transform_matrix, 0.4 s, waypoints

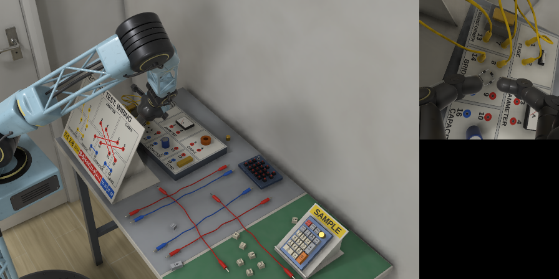R 632 141 103, 9 55 -83, 96 16 21, 19, tips 0 -21 157, 30 118 162, 0 21 160, -30 119 162. Base. Camera -204 -1207 1358, 49 58 -65, 76 -64 1
matrix: -0.252 0.964 0.087 0.632 0.819 0.165 0.550 0.141 0.516 0.210 -0.831 0.103; gripper: 0.019; thumb: 0.000 -0.021 0.157; index: 0.030 0.118 0.162; middle: 0.000 0.021 0.160; ring: -0.030 0.119 0.162
base: 0.000 0.000 0.000

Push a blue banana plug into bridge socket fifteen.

matrix: -0.252 0.964 0.080 0.626 0.816 0.168 0.553 0.136 0.520 0.205 -0.829 0.111; gripper: 0.020; thumb: 0.000 -0.022 0.157; index: 0.030 0.124 0.157; middle: 0.000 0.020 0.160; ring: -0.030 0.125 0.157
